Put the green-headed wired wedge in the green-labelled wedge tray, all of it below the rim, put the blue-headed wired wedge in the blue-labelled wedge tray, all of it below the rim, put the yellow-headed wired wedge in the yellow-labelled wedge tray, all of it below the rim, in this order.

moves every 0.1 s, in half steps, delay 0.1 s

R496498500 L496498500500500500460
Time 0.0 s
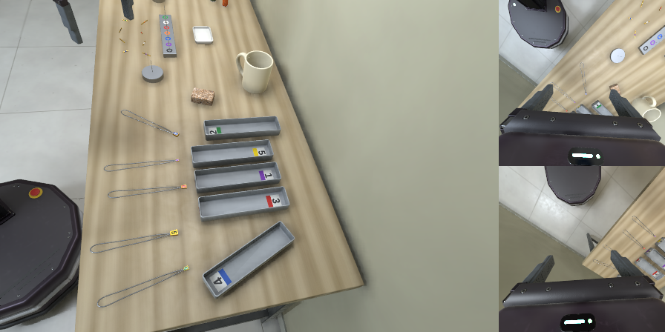C555 R411590290500600500560500580110e332495278 L441599389500600500560500580110e384511435

R489498489 L494506499500506498460
R477500475 L492520499497512494460
R470500465 L486534500495522493500
R470498463 L484544500493530489460
R479498474 L482552498491534489460
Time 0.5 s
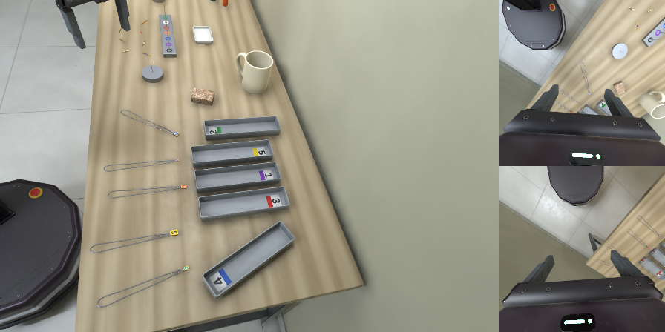C555 R407590284500600500560500580110e329494276 L440605389504600497570499572082e382513438

R489498489 L482554498491534489460
L482554500491534489467
L482554500491534489500
L479552496489534491500
L481550492487534491500
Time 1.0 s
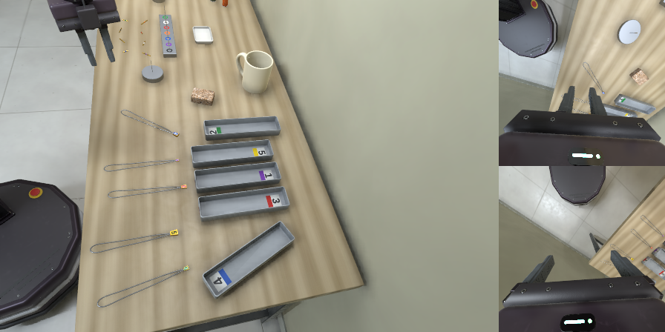C555 R405590282500600500560500580110e326493275 L435621389511598485589497546027e377518443

L486548484487534491500
L493544471489534493500
R498500500 L503536455494536497500
L511530440500536500500
L518524427506536501500
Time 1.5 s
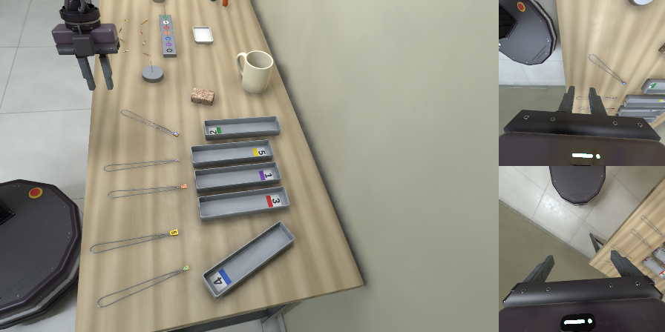C555 R405590282500600500560500580110e326493275 L434633381508596473599495513027e382524445

L524518415510536501500
L524512417508532499500
L522508429506524499500
L519506441506520499500
L514506448504518500500e553642454
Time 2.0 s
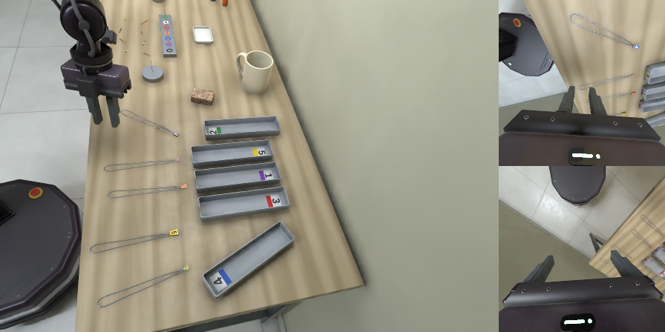C555 R405590282500600500560500580110e326493275 L441637360500598478599496484027e409551441

L509506457504516500500e541582455
L508504467504512500500e534528462
L509500471502510500500e529506468
L507502471502510500500e527504469
L507502473502510498500e526500467
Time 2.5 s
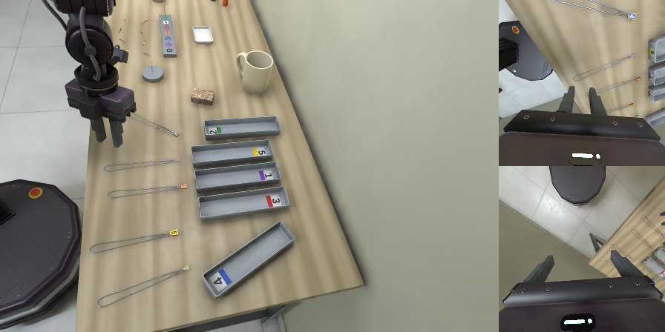C555 R405590282500600500560500580110e326493275 L445639349497598481596497471027e420570431

L507502473502510498500e526498465
L512504462504514500500e533498454
L521508435506522499500e549494422
L530510412508532497500e556492395
L535512401507536495500e551490381
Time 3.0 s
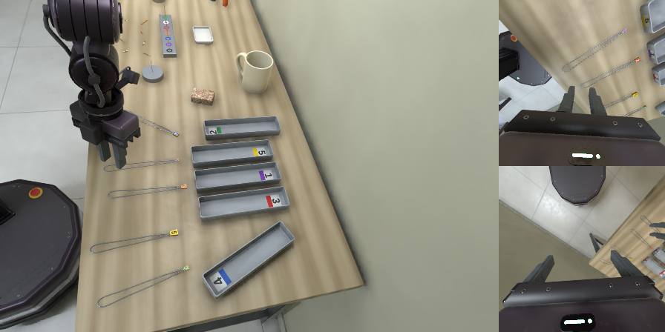C555 R405590282500600500560500580110e326493275 L450641336495599486589498455027e429569418

L533512400505536495500e542478374
L533512402505536495500e530462374
L535512403505536495500e515458369
Re506502501 L535510401505534493500e502458361
L535512401505534493500e485464355
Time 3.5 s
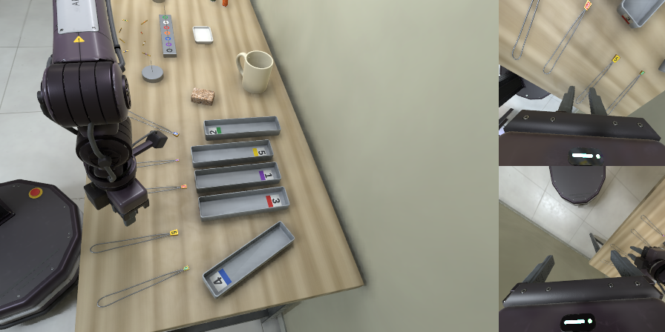C555 R405590282500600500560500580110e326493275 L460645309494600494569500427027e439561384

L535512401505536493500e468480351
L533512405505534493500e452498349
L527510422503528494500e442514368
L518506444501520494500e444520402
L505504473e469520445
